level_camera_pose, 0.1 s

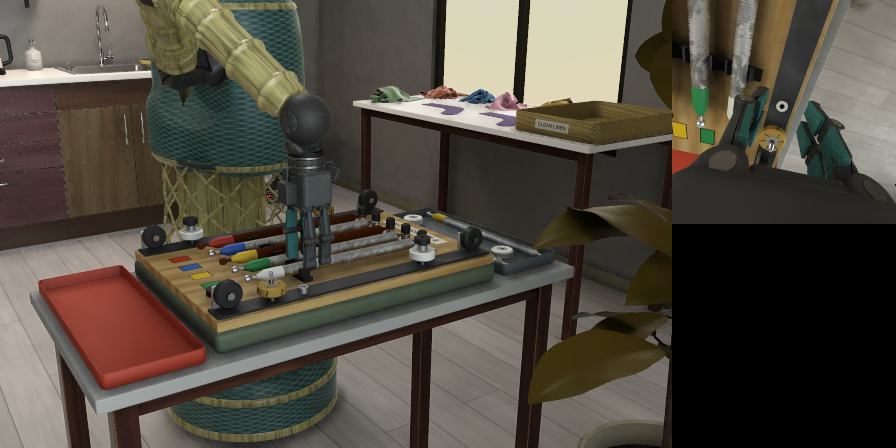R -51 419 1208, 0 100 0, 54 0 -84, 49. Base. Camera 556, 0 29 96, 100 1 0
R487605552500600500554500416049 B500500500

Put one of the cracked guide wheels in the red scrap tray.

R482602549500600500554500416063
